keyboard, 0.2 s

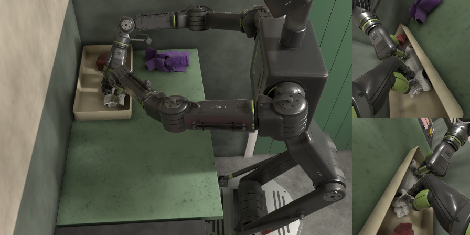R -253 1070 1200, -35 94 0, 0 1 -100, 4, tips 16 33 124, 22 52 126, 3 51 128, -13 47 122, -28 49 109. L -247 1070 1099, -35 94 -3, 8 0 -100, 5, tips 14 -32 124, 23 -52 126, 1 -51 127, -13 -48 122, -28 -49 109. Base. Camera 1959, 0 74 68, 100 0 0

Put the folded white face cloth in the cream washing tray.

R> r3 w1 k4 x4 thumb -2 -18 6 index 2 17 5 middle -1 16 4 ring -1 11 1 little -2 11 1 L> r2 s2 i3 x4 thumb -2 16 5 index 2 -17 5 middle -1 -15 4 ring 0 -11 1 little -2 -12 1
